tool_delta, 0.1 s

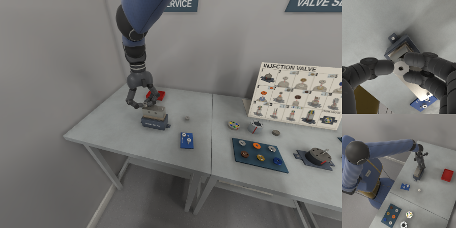R -131 361 490, 0 100 0, 84 0 54, 13, tips 0 -19 158, 15 16 159, -15 18 159. Base. Head 3 40. Camera 479, 0 65 76, 100 0 0

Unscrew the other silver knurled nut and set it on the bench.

R499500500500500447487t500507496i500495498m500493497 B500500500 E501500
